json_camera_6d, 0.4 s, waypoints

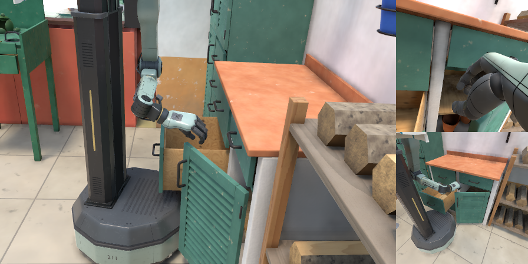R -3 15 1499, 44 62 65, 87 -12 -47, 27, tips 19 33 149, 27 79 150, 5 80 150, -16 80 145. Camera 1364, 6 -89 -44
{"arm": {"position": [-0.003, 0.015, 1.499], "rotation": [0.221, -0.773, 0.594, 0.873, -0.115, -0.474], "gripper": 0.027, "thumb": [0.019, 0.033, 0.149], "index": [0.027, 0.079, 0.150], "middle": [0.005, 0.080, 0.150], "ring": [-0.016, 0.080, 0.145]}}

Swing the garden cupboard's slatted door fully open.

{"arm": {"position": [-0.017, 0.054, 1.509], "rotation": [0.184, -0.701, 0.689, 0.914, -0.135, -0.382], "gripper": 0.027, "thumb": [0.019, 0.033, 0.149], "index": [0.027, 0.079, 0.150], "middle": [0.005, 0.080, 0.149], "ring": [-0.017, 0.081, 0.145]}}
